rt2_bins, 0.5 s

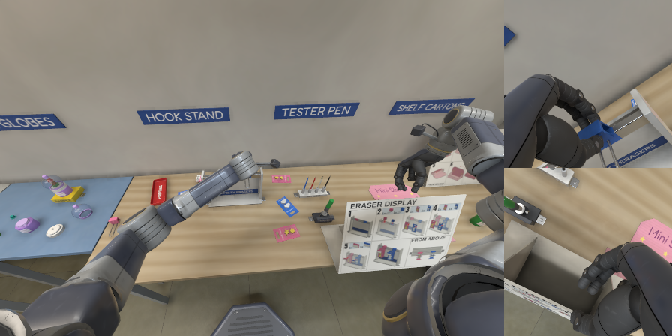R 427 -573 285, -67 19 -71, 72 -3 -69, 27, tips 16 26 124, 23 67 126, 7 67 125, -10 40 66, -21 39 59. L 610 -27 226, 19 1 -98, -98 1 -19, 11, tips 16 -34 124, 24 -60 125, 7 -60 125, -10 -43 56, -22 -42 51. Base. Camera 115 -9 746, 70 -6 -71, -8 -100 0

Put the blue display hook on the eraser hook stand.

0 128 128 128 128 128 128 185 128 128 128 128 128 128 128 128 128 128 128 128 128 128 128 128 128 115 127 133 128 255 128 128 128 128 128 128 128 128 128 128 128 128 128 128 128 128 128 128
